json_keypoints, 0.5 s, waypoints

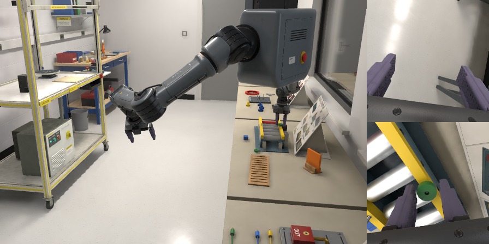R 297 -751 943, -1 1 -100, -98 -19 1, 37. L 529 214 1070, 19 -50 -85, -80 -58 16, 94. Base. Camera -636 1269 1657, 62 -72 -31, -76 -65 0
{"right": {"points": [298.1, -751.4, 1063.0, 324.4, -745.3, 942.6, 268.7, -756.3, 943.3]}, "left": {"points": [506.5, 273.3, 1171.8, 483.7, 180.7, 1079.3, 574.5, 247.0, 1060.8]}, "base": [0.0, 0.0, 0.000]}

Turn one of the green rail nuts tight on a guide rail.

{"right": {"points": [298.1, -751.8, 1063.7, 306.4, -749.3, 943.6, 286.8, -753.1, 943.8]}, "left": {"points": [506.5, 273.2, 1171.9, 483.7, 180.6, 1079.4, 574.5, 246.9, 1060.9]}, "base": [0.4, 0.2, 0.000]}
